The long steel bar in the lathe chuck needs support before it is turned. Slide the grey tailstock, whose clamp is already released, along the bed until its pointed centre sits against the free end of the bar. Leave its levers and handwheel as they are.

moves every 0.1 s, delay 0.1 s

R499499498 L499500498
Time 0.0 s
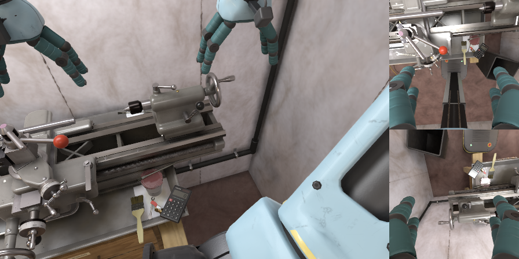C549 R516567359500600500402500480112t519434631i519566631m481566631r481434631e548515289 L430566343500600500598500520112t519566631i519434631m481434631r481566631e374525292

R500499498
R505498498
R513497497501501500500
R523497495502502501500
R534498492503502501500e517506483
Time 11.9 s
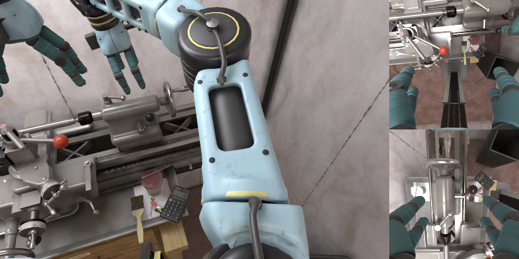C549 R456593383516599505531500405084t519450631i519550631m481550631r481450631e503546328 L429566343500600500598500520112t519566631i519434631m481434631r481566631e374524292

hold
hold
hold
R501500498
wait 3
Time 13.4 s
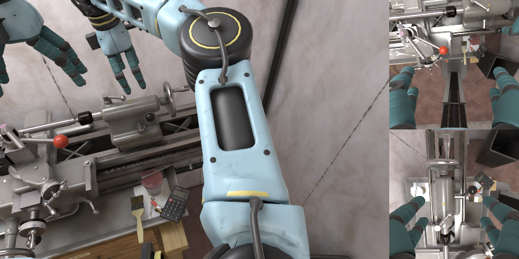C549 R457593383516599505531500405084t519450631i519550631m481550631r481450631e504546328 L429566343500600500598500520112t519566631i519434631m481434631r481566631e374524292

done
